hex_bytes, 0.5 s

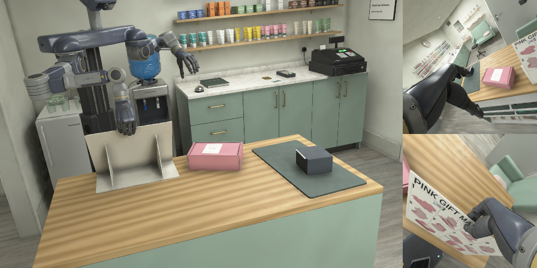R -334 462 1317, -14 92 36, 33 39 -86, 2, tips 16 36 124, 21 53 126, 4 52 125, -13 51 122, -28 50 109. L -99 317 1721, 18 94 -29, -50 34 79, 96, tips 15 12 123, 21 -104 125, 4 -106 126, -13 -106 121, -27 -101 104. Base. Camera 1555, -3 35 93, 100 8 0

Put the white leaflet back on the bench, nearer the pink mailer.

800800800800800800A1080075C8028028FE7F68008ED8007FF8F98038018FF806800800800800800800000800800800800800800800800800800800800800800800800800800
